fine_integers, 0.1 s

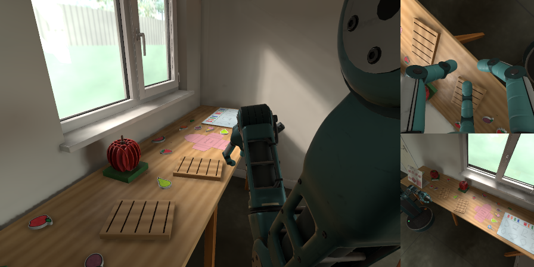R 472 276 1021, 34 24 -91, -87 -28 -40, 38, tips 0 -27 152, 24 14 153, -24 14 153. Base. Camera -99 49 1353, 77 51 -38, 56 -83 1
47199,27571,102064,-22250,15753,-2000,3821,0,-2729,15224,2363,1364,15252,-2393,1382,15274,0,0,0

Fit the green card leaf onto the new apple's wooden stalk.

47275,27578,102022,-22257,15759,-1985,3836,0,-2738,15223,2331,1344,15246,-2415,1363,15270,2405,15,126
